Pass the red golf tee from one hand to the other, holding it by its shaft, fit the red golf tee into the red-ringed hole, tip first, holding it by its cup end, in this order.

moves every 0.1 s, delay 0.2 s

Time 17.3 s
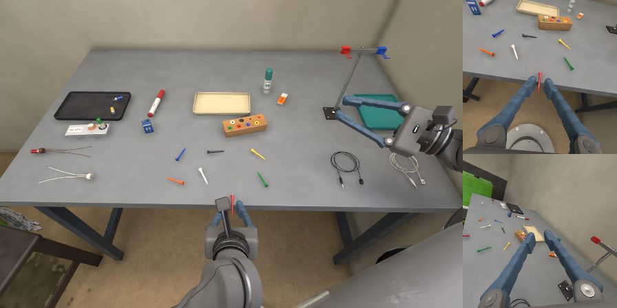C553 R564595356419507558545444569020e600509327 L501644316501561579600500499018e439634216

L500505500
L500503500
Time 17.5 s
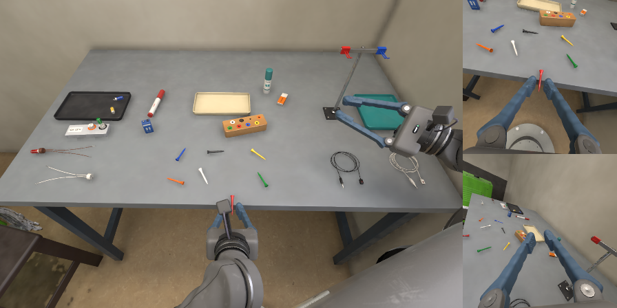C553 R564595356419507558545444569020e600509327 L501646316501561579600500499018e439634216

hold
hold
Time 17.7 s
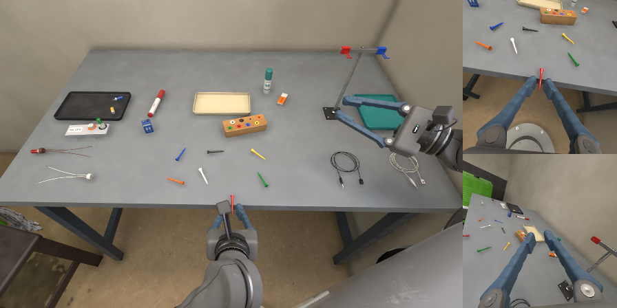C553 R564595356419507558545444569020e600509327 L501648316501562579600500499018e439634216

hold
L500500500500500500482
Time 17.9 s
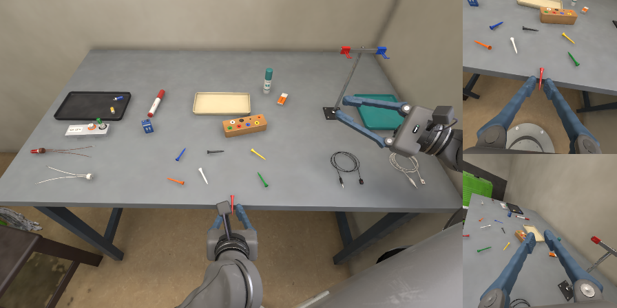C553 R564595356419507558545444569020e600509327 L501648316501562579600500499018e438634216

hold
hold
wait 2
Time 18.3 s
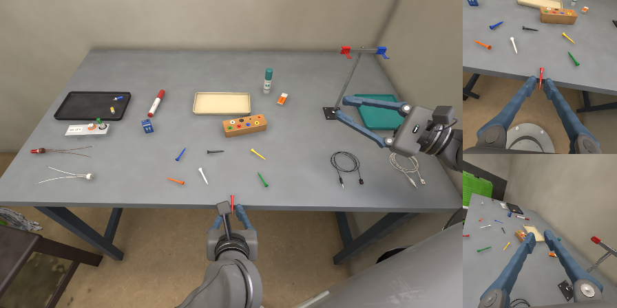C553 R564595356419507558545444569020e600509327 L501648316501562579600500499018e438634216

hold
hold
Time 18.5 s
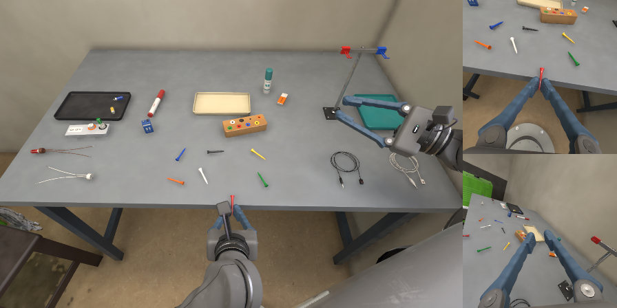C553 R564595356419507558545444569020e600509327 L501648316501562579600500499003e438634216

hold
R495501501503496498500 L500494503500501500500
R490501501506492496500 L500487507501501500500
R483502502510487493500 L501478513502502500500e499498516
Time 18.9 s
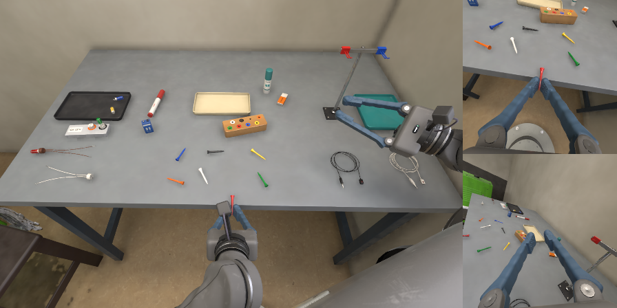C553 R564595356419507558545444569020e600509327 L501648316501562579600500499003e438634216

R478503502513484491500 L502471518504504501500
R474504502515481489500 L507465524507508501500
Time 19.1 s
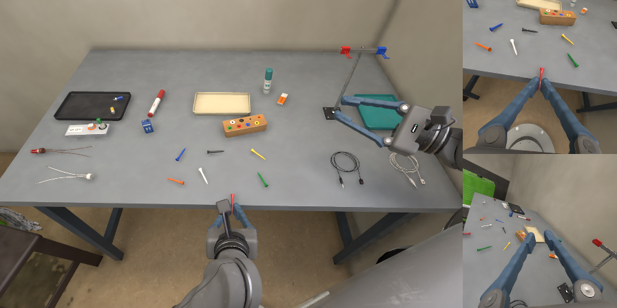C553 R563595357417507555541441569020e600510327 L501646317501561579600500498003e438634217

R473505503516479488500 L512462528511512502500
R472505503517478488500 L518463530514515502500
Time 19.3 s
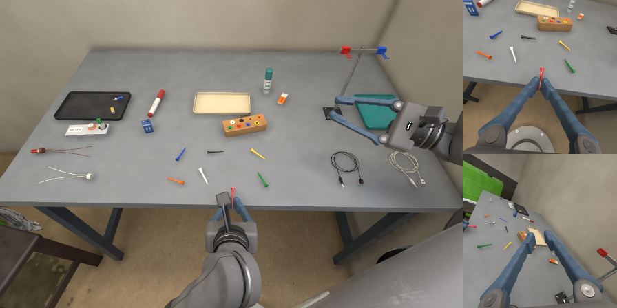C553 R558596357411507546529432567020e598510328 L502640321503559581600501495003e438633223

R471505503517478488500 L521467530515517502500
R471505503517478487500 L522470530516518502500
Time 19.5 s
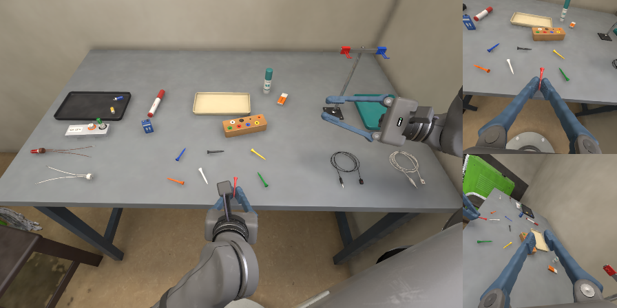C553 R553597358407510535515423563020e594509330 L504633326508554584599503488003e436632228

R472506503517478487500 L522471529516518502500
R472506502517478487500e460493513 L521472528516518502500
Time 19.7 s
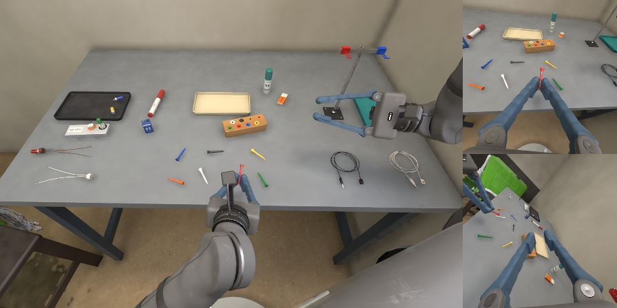C553 R548598358404513523501417555020e590508332 L508628331516546587598506479003e433630232

R473506503517478488500e449495515 L520474525515517502500
R472506503517478488500e442495514 L516479521512514502500
